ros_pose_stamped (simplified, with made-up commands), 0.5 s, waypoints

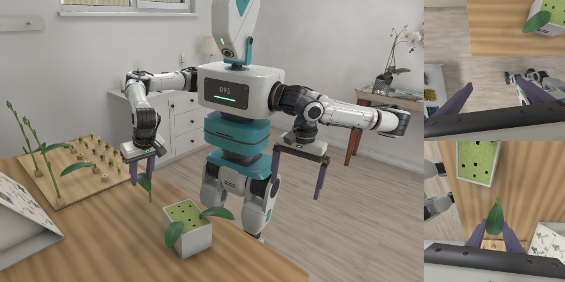R 514 -87 189, -9 -29 -95, 96 -27 -1, 44. L 279 361 218, 0 0 -100, 0 -100 0, 128. Base. Camera 1013 563 713, -73 -52 -43, -59 81 2
right_pose: {position: {x: 0.5140, y: -0.0869, z: 0.1888}, orientation: {x: 0.788, y: 0.595, z: -0.125, w: 0.091}}
right_gripper: {position: 0.0441}
left_pose: {position: {x: 0.2786, y: 0.3607, z: 0.2176}, orientation: {x: -1.000, y: 0.000, z: 0.000, w: 0.000}}
left_gripper: {position: 0.1280}
base: {forward: 0.0000, left: 0.0000, turn_left: 0.000}

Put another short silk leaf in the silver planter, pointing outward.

right_pose: {position: {x: 0.5246, y: -0.0176, z: 0.1777}, orientation: {x: 0.562, y: 0.813, z: -0.087, w: 0.128}}
right_gripper: {position: 0.0408}
left_pose: {position: {x: 0.2785, y: 0.3606, z: 0.2176}, orientation: {x: -1.000, y: 0.000, z: 0.000, w: 0.000}}
